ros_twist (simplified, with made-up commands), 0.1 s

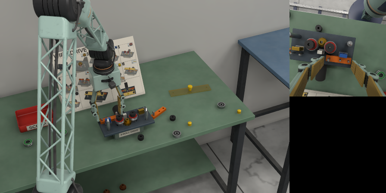R 523 -319 96, 0 0 -100, -2 100 0, 98. Base. Camera -893 1 1298, 75 -26 -61, -36 -93 -4

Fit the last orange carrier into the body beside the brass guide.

twist: {linear: {x: 0.047, y: -0.118, z: 0.091}, angular: {x: -0.01, y: -0.02, z: 0.93}}
gripper: {position: 0.098}
cmd_vel: {linear: {x: 0.000, y: 0.000}, angular: {z: 0.00}}
